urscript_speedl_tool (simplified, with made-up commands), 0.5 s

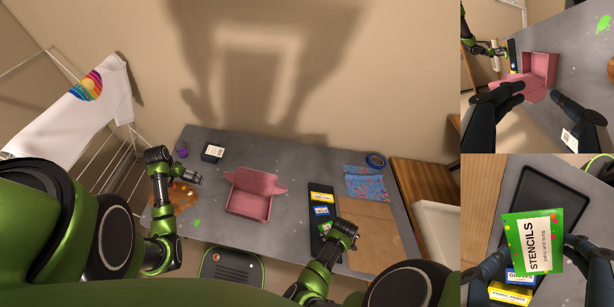R 506 946 146, -1 100 0, -96 -1 -29, 79, tips 0 -50 145, 12 46 146, -12 46 147. L -160 764 350, 75 64 -16, -60 76 24, 39, tips 0 29 145, 12 -27 146, -12 -28 146. Base. Camera 1785, 0 83 55, 100 0 0

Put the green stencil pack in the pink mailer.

right: speedl(in_tool([-0.140, 0.161, -0.027, -0.03, -0.05, 0.27]), a=5)
right: rq_move(125)
right: set_thumb([0.000, 0.000, 0.000])
right: set_index([0.000, 0.000, 0.000])
right: set_middle([0.000, 0.000, 0.000])
left: speedl(in_tool([0.000, 0.000, 0.000, 0.00, 0.00, 0.00]), a=5)
left: rq_move(176)
left: set_thumb([0.000, 0.000, 0.000])
left: set_index([0.000, 0.000, 0.000])
left: set_middle([0.000, 0.000, 0.000])
set_base([0.000, 0.000, 0.000])
